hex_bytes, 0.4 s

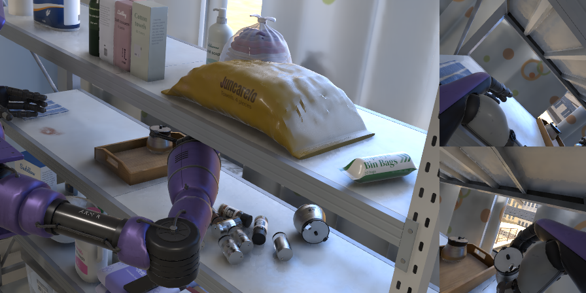R 14 818 1879, -7 76 65, 44 -56 70, 78, tips 27 27 218, 42 128 219, 11 135 220, -18 75 98, -39 73 89. L -684 857 2226, 92 9 -38, -38 6 -92, 168, tips 26 19 216, 37 -182 218, 7 -183 219, -22 -184 213, -49 -181 180. Camera 948, 3 39 92, 100 -9 0

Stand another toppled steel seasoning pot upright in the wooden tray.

BEC8949E58F3AB0A059EB800800800800800800800800800800800800800800800800801800800800800000800800800800800800800800800800800800800800800
